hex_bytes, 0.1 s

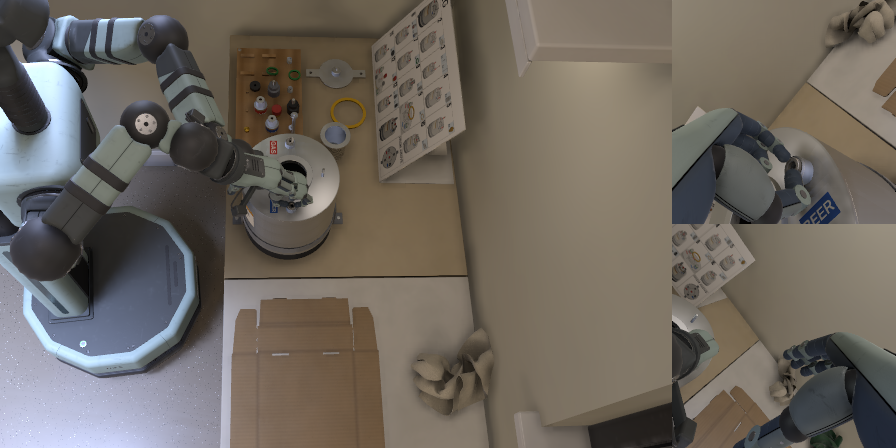R -34 1036 514, 0 100 0, 99 0 14, 81, tips 13 -10 103, 18 89 104, 3 90 105, -11 90 102. L 24 1267 591, 7 100 -1, -100 7 -2, 4, tips 15 -26 90, 15 -49 92, 5 -36 57, -8 -34 50. Base. Camera 2264, 8 91 40, 100 -9 0

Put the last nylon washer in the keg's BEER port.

800800800800800800000800800800800800800800800800800800800800800800800800800FFF8008008007F47F6808800800800800800800800800800
